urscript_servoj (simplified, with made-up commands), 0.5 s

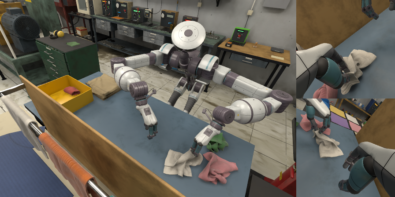R joints 129 21 -83 86 89 -60 4, 815 141 135, 1 1 -100, 48 88 1, 40, tips 22 28 153, 30 88 155, 6 88 154. L joints 116 82 -78 119 64 -52 37, 719 404 76, 16 -3 -99, -98 14 -16, 0, tips 22 -51 152, 30 -71 154, 6 -68 153. Torso joints 267. Base. Camera 1312 462 825, -65 -45 -61, -60 80 5
right: servoj([2.2435, 0.3746, -1.4423, 1.5038, 1.5493, -1.0541, 0.0659])
right: rq_move(169)
right: set_thumb([0.022, 0.028, 0.153])
right: set_index([0.030, 0.088, 0.155])
right: set_middle([0.006, 0.088, 0.154])
left: servoj([2.0295, 1.4395, -1.3655, 2.0815, 1.1135, -0.9144, 0.6506])
left: rq_move(255)
left: set_thumb([0.022, -0.051, 0.152])
left: set_index([0.030, -0.071, 0.154])
left: set_middle([0.006, -0.068, 0.153])
set_torso([0.267])
set_base([0.000, 0.000, 0.0000])

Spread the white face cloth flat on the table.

right: set_thumb([0.022, 0.028, 0.154])
right: set_index([0.030, 0.089, 0.154])
left: servoj([2.0443, 1.4292, -1.3493, 2.0742, 1.1510, -0.9565, 0.6291])
left: set_thumb([0.025, -0.075, 0.142])
left: set_index([0.029, -0.053, 0.147])
left: set_middle([0.006, -0.063, 0.150])
